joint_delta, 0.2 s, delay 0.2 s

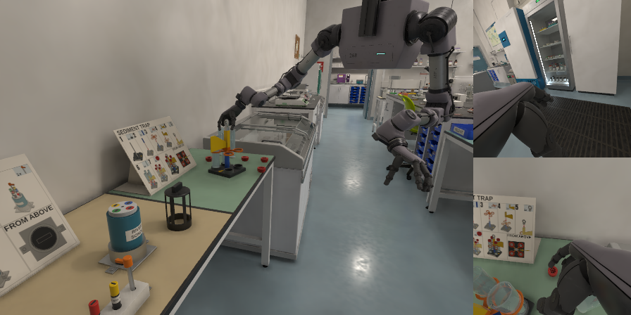R joints -22 53 100 19 -46 105, 427 -557 998, 40 32 -86, 38 -91 -16, 37, tips 15 11 124, 24 82 126, 5 44 74, -11 40 66, -27 38 59. L joints -29 3 122 134 67 -82, 324 316 931, 44 13 -89, -16 -96 -22, 96, tips 15 12 123, 26 -105 124, 5 -106 125, -16 -106 122, -40 -102 103. Torso joints 629. Base. Camera 1287 659 1284, -58 -76 -29, -79 61 0

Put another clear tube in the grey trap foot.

R502500499499499499500t500500500i500500500m500500500r500500500l500500500 L500499500501499499500 B537584414
